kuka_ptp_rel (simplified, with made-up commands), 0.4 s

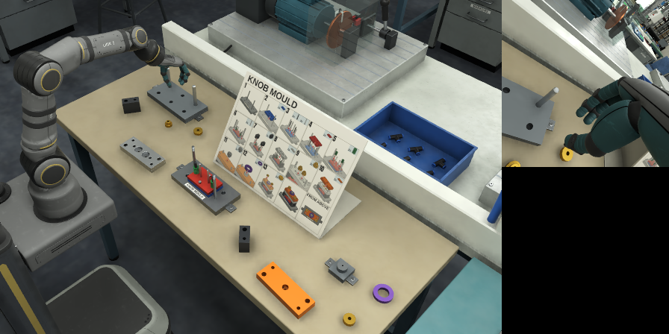R joints 7 6 18 102 -29 43 47, 526 40 166, 1 0 -100, 94 -34 1, 25, tips 12 21 105, 18 58 105, 3 58 106. Torso joints 487. Base. Camera -242 -1083 1151, 49 50 -71, 72 -70 0

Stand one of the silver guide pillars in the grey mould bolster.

PTP_REL {A1 -11.78, A2 16.47, A3 1.10, A4 -18.11, A5 -10.16, A6 8.96, A7 12.01}
